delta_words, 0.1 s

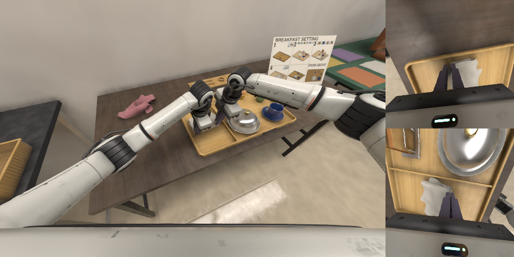R 123 482 424, -11 98 15, 37 18 -91, 3. L 21 502 383, -2 98 18, -38 -17 91, 13. Base. Head 0 52. Camera 1361, 0 78 62, 100 0 0

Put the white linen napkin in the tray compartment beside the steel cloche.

R right 7 down 1 near 15 tipaway 0 close 3 L right 6 near 16 tipaway 0 close 6 B500500500 E501500
